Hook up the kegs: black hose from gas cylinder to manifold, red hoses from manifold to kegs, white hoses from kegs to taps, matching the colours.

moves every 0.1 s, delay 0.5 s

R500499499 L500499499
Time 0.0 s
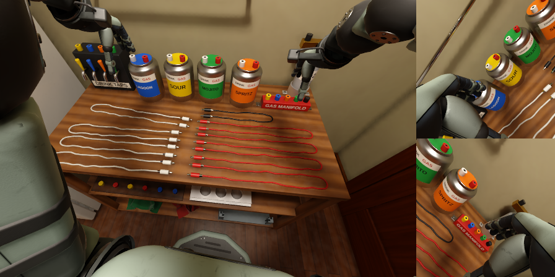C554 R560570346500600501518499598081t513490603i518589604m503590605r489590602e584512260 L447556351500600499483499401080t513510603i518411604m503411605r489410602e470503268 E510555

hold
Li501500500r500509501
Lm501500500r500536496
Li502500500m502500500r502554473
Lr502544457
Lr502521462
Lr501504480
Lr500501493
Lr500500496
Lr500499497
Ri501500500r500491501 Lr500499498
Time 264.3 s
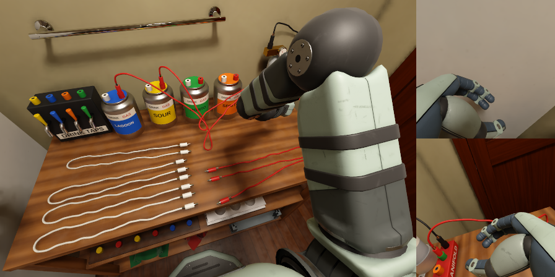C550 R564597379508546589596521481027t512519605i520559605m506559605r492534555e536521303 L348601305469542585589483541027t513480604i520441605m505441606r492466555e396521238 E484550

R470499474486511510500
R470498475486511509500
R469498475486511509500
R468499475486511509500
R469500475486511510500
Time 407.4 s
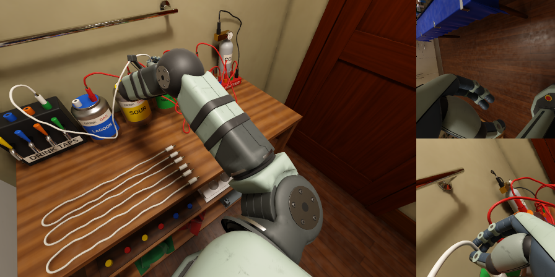C550 R445579421443509581582500558010t513528604i521550606m506551605r492534552e487542327 L414583157543581541477466591027t513480604i520441605m505441606r492466555e436505210 E449550

Rt500501500
hold
hold
R504500495
R508500490e501493496
R513500483
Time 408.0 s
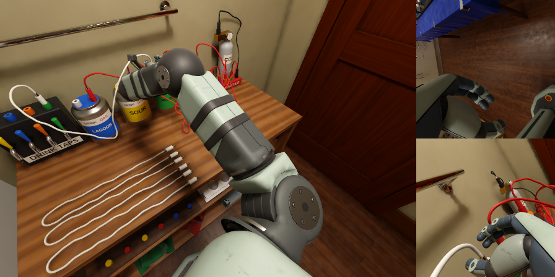C550 R445579421443509581582500558026t512520604i520559605m505558605r492534555e487542328 L414583157543581541477466591027t513480604i520441605m505441606r492466555e436505211 E449550

R516501478
R520504474
R521507473
R518507476
R514506480e497495494
R509503488
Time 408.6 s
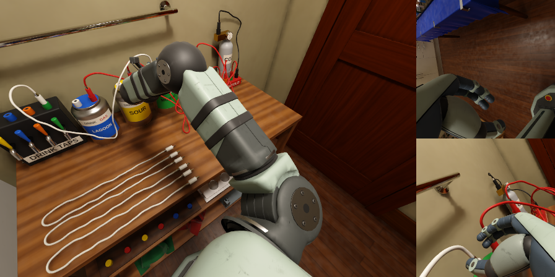C550 R448579416442509581582500558026t512520604i520559605m505558605r492534555e488538326 L414583157543581541477466591027t513480604i520441605m505441606r492466555e436505211 E449550

hold
hold
hold
R509494503503499500500e500497497 L503503509499498500500
R518486507505498501500e503491495 L505506520497495501500
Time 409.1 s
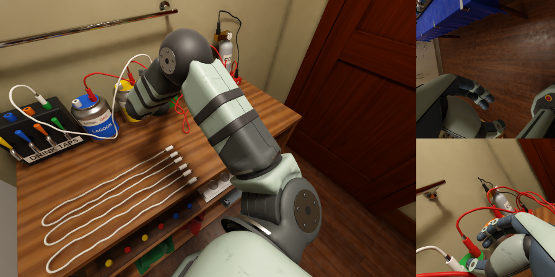C550 R456583404442509581581500558026t512520604i520559605m505558605r492534555e491533325 L414583157543581541477466591027t513480604i520441605m505441606r492466555e436505211 E449550

R528480511507497501500e512487499 L507509531495492501500
R537477513508496502500e522486504 L508512539494490502500
R545479513509496502500 L509514544494490502500
R550482511509496502500 L509514547493489502500
R552487507507496502500e536490511 L509514546493488501500
R552490503506497503500e536491509 L508515547494488501500
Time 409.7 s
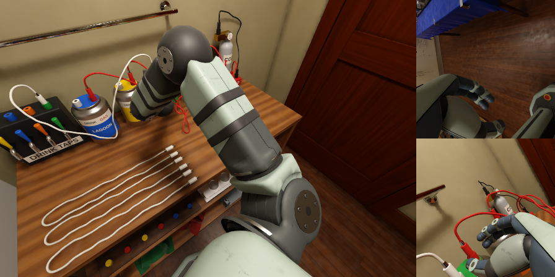C550 R460580405441506581581498559026t512520604i520559605m505558605r492534555e492531323 L415585161541581541474468591027t513480604i520441605m505441606r492466555e438505212 E449550

R548493500505498503500e528494505 L508516547494488502500
R542497497504498503500e518496501 L508516546493488502500e503498491
R532498496503499502500e510498500 L508515546493488502500e495499493
R524499497502499502500 L508516547494488501500e487500492
R513499498 L507516546494488501500
